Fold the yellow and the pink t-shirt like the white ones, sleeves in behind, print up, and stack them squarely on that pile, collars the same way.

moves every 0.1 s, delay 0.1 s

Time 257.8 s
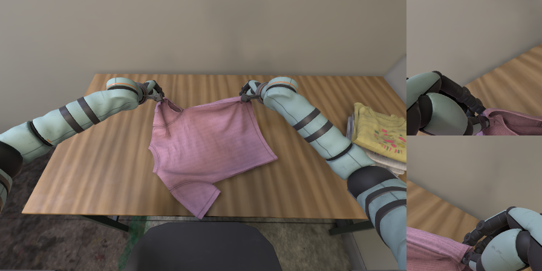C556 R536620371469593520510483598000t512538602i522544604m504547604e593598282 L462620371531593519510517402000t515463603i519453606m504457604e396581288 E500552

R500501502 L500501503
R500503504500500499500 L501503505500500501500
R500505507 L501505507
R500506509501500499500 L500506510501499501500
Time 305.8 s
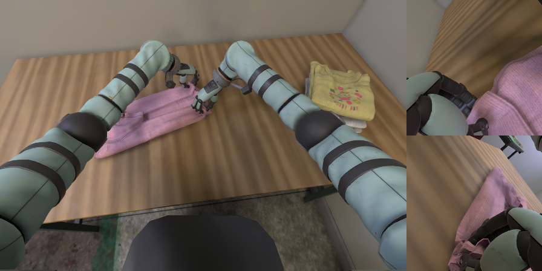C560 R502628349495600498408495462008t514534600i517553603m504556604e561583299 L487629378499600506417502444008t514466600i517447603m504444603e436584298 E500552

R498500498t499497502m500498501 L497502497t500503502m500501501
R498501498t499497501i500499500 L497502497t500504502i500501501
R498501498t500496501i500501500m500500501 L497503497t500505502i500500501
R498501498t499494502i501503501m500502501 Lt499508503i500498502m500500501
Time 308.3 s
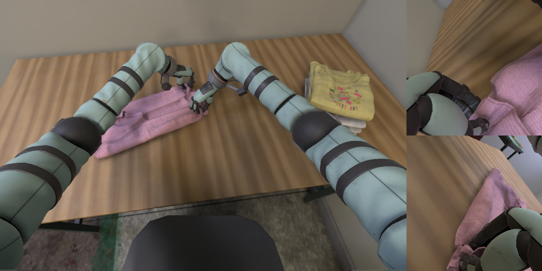C560 R498628348495600498408495462003t512533603i514548604m503548604e560583299 L484629376499600506417503444002t514465603i520451605m504450604e432586297 E500552

R497493498500500499500 L497493497500500499500
R497488497501500498500t503523489 L496488496
R496484496501500498500 L495484496500501498500
R495483495501500498500 L495482496500501498500
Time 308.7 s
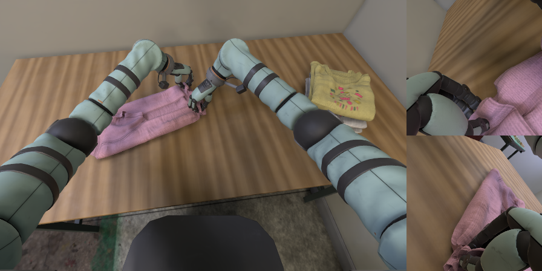C560 R497625346497600499407497462002t513533603i514549604m503548604e561582299 L482626375500600506417503444002t514466603i520451605m504451604e430586295 E500552

R494482495501499498500i503483493 L495482496501501498500
R494482496501499498500 L494482496
R494482496500500498500 L493482495500501498500
R493483496500500498500m501492496 L494483495
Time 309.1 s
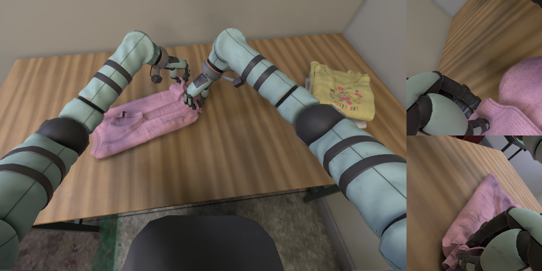C560 R495619345500600500408500461003t514533603i517548605m503548604e561580300 L480619374503600507417506445002t514466603i520451605m504451604e426585295 E500552

R492484495501499498500t502524488 L492484495500500498500
R491483494501499498500 L491483494500501498500
R489482492501500498500 L489482493500501498500
R487481492501500497500 L487481493500501498500
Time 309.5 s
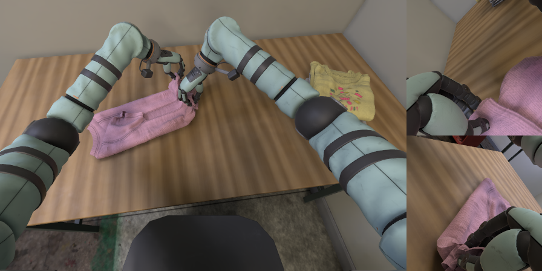C560 R492612344503600501408503461003t515533603i518548605m504548604e559576302 L477612372506600507416508446002t514466603i520451605m504451604e421584295 E500552

R486482492501499497500 L486481492500501497500
R486482491501499498500 L486482492
R487484492501500498500 L488484493500500498500
R489486493501500498500 L490486493500501498500
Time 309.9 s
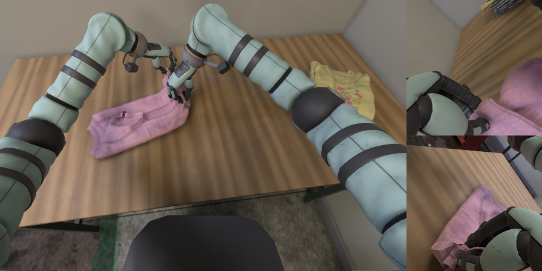C560 R485603340508600503409508460003t515533603i518548605m504548604e556572304 L470604369510599507416512447002t514466603i520451605m504451604e415583293 E500552

R493490495m500491496 L492489494
R496493496 L495492496500500499500
R498496497
hold
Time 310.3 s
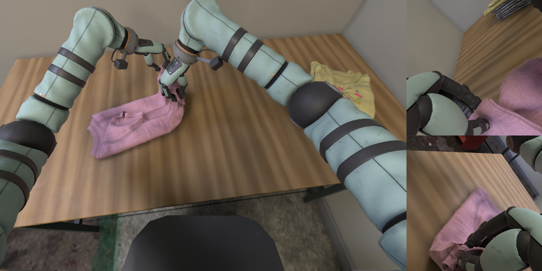C560 R482600339509599504409510460002t515533603i518548605m503547604e554569305 L467600367512599507416514447002t514466603i520451605m504451605e411582292 E500552

R501498499500500499500
Ri498483492
hold
Rt501525488
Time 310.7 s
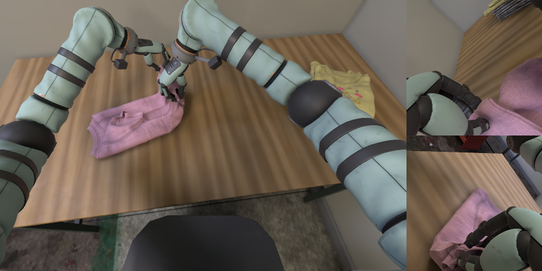C560 R482600339510599504409511460002t516532603i521547605m503547604e553568305 L467600367512599507416514447002t514466603i520451605m504451605e411582292 E500552

Ri495485493
hold
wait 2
Rt500527487 B499503500
B495512500
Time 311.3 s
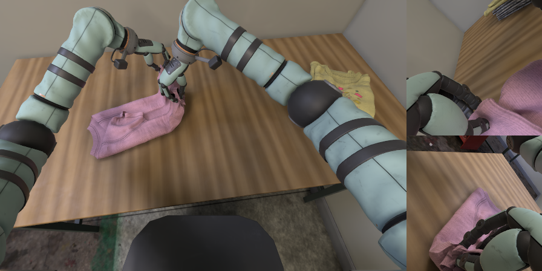C560 R482600339510599504409511460002t516532604i523546604m503547604e553568305 L467600367512599507416514447002t514466603i520451605m504451605e411582292 E500552

B489526500
R496498497m501491496 B483538499
B479547499
B478551500
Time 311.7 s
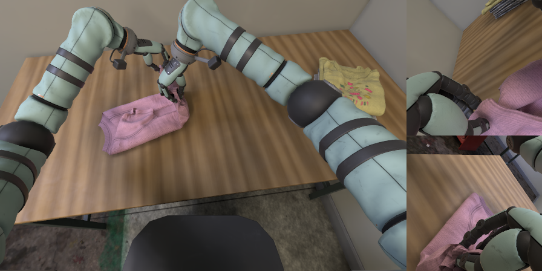C560 R481600338510599503409510460002t516532604i523546604m503547604e554568305 L466600367511599507416513447002t514466603i520451605m504451605e411582291 E500552

Ri494485493 B479549500
B481542499
B485533499
Ri502482492 B491520500
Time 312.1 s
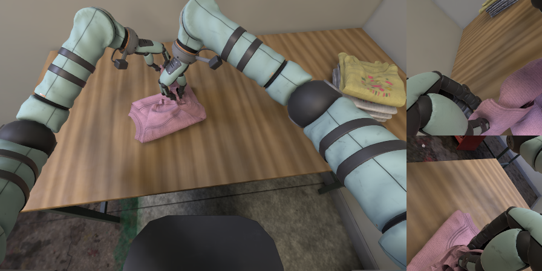C560 R482600339511599504409511460001t514533604i513548605m503546604e557568306 L468600368512599507416514447002t514466603i520451605m504451605e414582293 E500552

hold
hold
hold
hold
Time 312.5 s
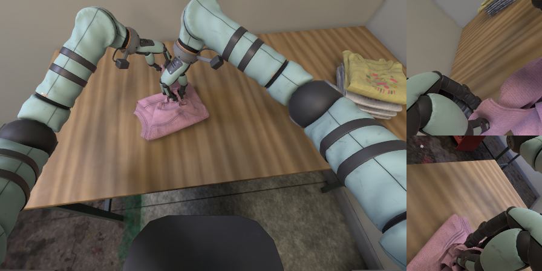C560 R482600339510599504409511460001t516533604i519547605m503546604e553568305 L468600367512599507416513447002t514466603i520451605m504451605e411582292 E500552

hold
hold
hold
hold
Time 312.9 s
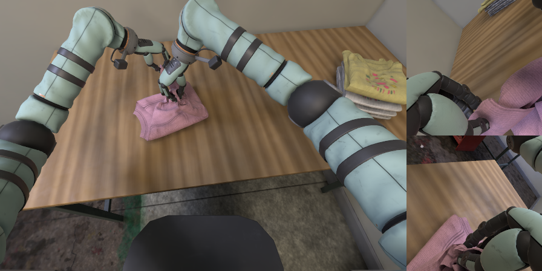C560 R482600339510599504409511460000t516534604i520546605m503545604e554568305 L467600367512599507416514447002t514466603i520451605m504451605e411582292 E500552

hold
hold
hold
R498500497501500499500 L498500497501500499500
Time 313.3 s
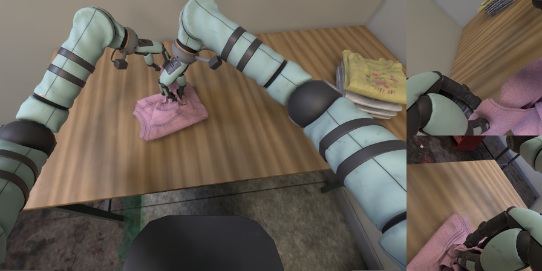C560 R482600339510599504409511460000t516534604i520546605m503545604e553568305 L467600367512599507416514447002t514466603i520451605m504451605e410582291 E500552

R496503495501500498500 L496503496501500498500
R493506494502499497500 L493506494502501497500
R490509493502499496500 L490508493503501496500
R488511491503499495500 L489511492503501495500
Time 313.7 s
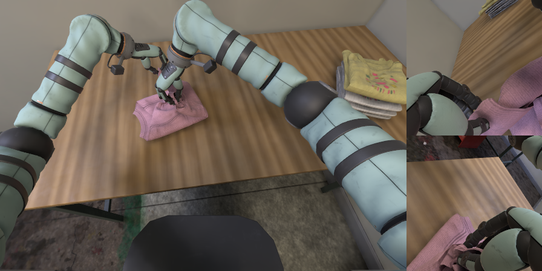C560 R479602337514599506410515460000t516534604i520546605m503545604e551568304 L465603366515598509416518448002t514465603i520451605m504451605e409584289 E500552

R488512490503499494500 L488513491503501494500
R489512491503499494500 L489512492503501495500
R490512493503499495500 L491512494503500496500
R493511494502499496500 L494511495503500496500
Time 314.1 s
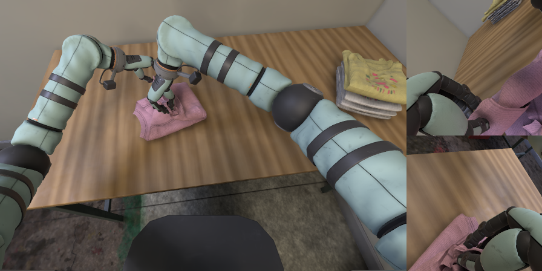C560 R474608334522597510412525459000t516534604i520546605m503545604e545569303 L460608363523596513418527450002t514465603i520451605m504450605e406591282 E500552

R495511494502499497500 L495511495503501496500
R495512495502500497500 L496512495502501496500
R495513495502500496500 L496513496502500497500
R496512496502499496500 L495513496502500497500
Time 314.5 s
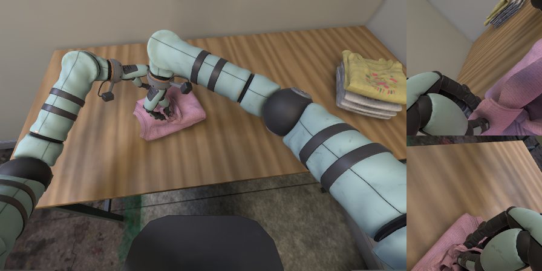C560 R471614333527596513414530459000t516534604i520546605m503545604e541570302 L458613362529594517419533452002t514465603i520451605m504450605e405595277 E500552

R496511495502499497500 L496512496502501497500
R497511496502500497500 L497510497502501497500i497517493
R497509496502500498500 L498508497502500498500
R498505497501499499500 L499505497501500498500i495516493
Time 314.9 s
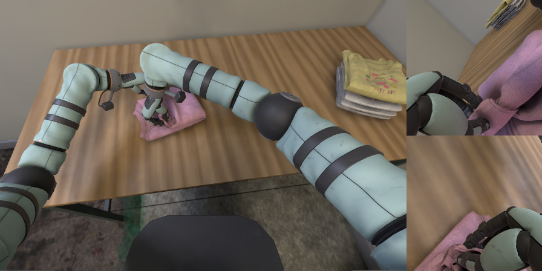C560 R469620331533593516416536460000t516534604i520546605m503545604e537572300 L456620361534592519420539454002t514466603i524453605m504450605e406599274 E500552

R500503498 L500503498501500499500t502476488i492513494
R501501499500500499500 L500501499
R501499499 Li497516492
hold
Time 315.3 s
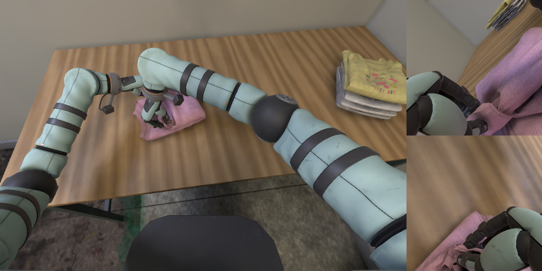C560 R469622331534593516417538459000t516534604i519546605m503545604e535572300 L455622360535591520421541454002t511465603i517452605m504450605e406601272 E500552

Lm500509496
hold
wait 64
R501498498500500502500t500522489i497486493m501494497 L501498499499500501500t505482493i503513495m500506498
R501498499499500503500t499511495i498493497m501499499 L501498499498500503500t505485494i503511496
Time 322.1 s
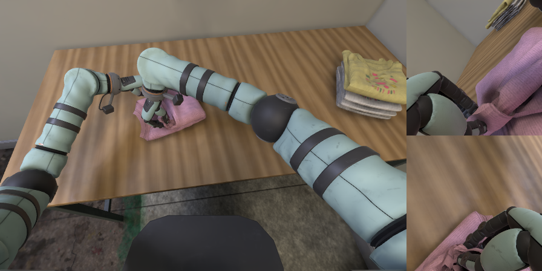C560 R469622331534593516417538459000t516534604i519546605m503545604e535572300 L455622360535591520421541454002t510466603i514452604m504451604e406601272 E500552

R502497499498501505500t498498500i499502500m501505501 L502497499498500505500t504490496i502508497m500504498
R502496499497501507500t498495501i500503501 L502496499497500506500t502499499i500501499m500501499
R503496500497501508500t498490501i500508501m500508501 L502495500496500507500t501508501i500495500m500496500
R503496500496501509500t498493501i500505501m500505501 L503495500495500509500i500496501m500497501
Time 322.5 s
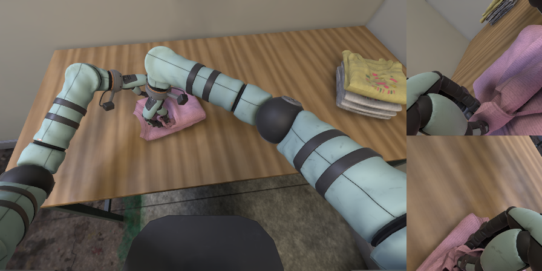C560 R469621331527595513414530459005t514531604i518548605m504549605e538574300 L455621360529594517419534453003t511467603i517452605m504451605e405598274 E500552

R503495500496500510500t499492500i500507500m500507500 L503495499495500509500t501511501i500491501m500492501
R503496500496500510500t500498500i500501500m500501500 L502496499495500509500t501505500i500496500m500497500
R502495500496500509500t500495500i500505500m500504500 L503495499495501509500t500506500i500494500m500494500
R503494501496500509500t500499500i500502500m500501500 L504493499495501509500t500502500i500499500m500498500
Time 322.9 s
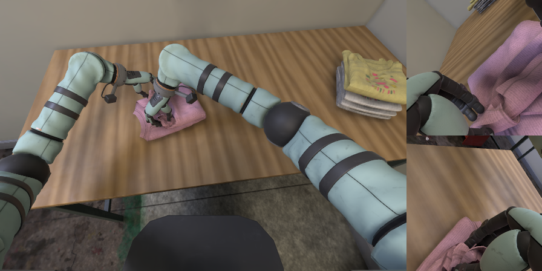C560 R469620331512599506410513458020t512523605i518555606m504556605e543577300 L455620360515599509415517451020t513477604i517445605m504445605e404594279 E500552

R503492502496500509500t500495500i500505500m500505500 L504491499494500510500t500505500i500495500m500495500
R504491502495500509500t500499500i500501500m500501500 L505490499494500510500t500502500i500498500m500498500
R504491502495500510500t500494500i500505500m500506500 L506491499494501510500t500505500i500494500m500495500
R504492502496500510500t500499500i500501500m500501500 L506492499494501511500t500503500i500498500m500498500
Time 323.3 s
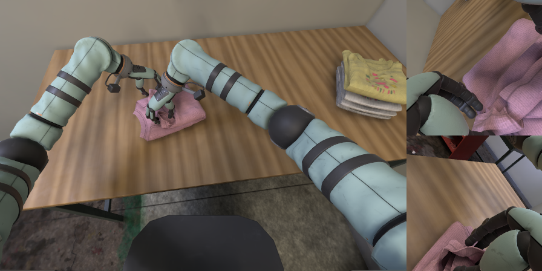C560 R469617332498600499409498458027t512520605i518559606m504559605e546579299 L457617360500600500413500451028t512481604i518440605m504440605e405587285 E500552

R505494503496500509500t500494500i500506500m500506500 L506493499494501511500t500506500i500495500m500495500
R505495503496500509500t500499500i500501500m500501500 L506494498495501510500t500502500i500498500m500498500
R505497503496500510500t500495500i500504500m500504500 L506496498495500510500t500504500i500496500m500496500
R505499503495500511500t501499500i500501500m500501500 L506498499494500510500i500498500m500498500
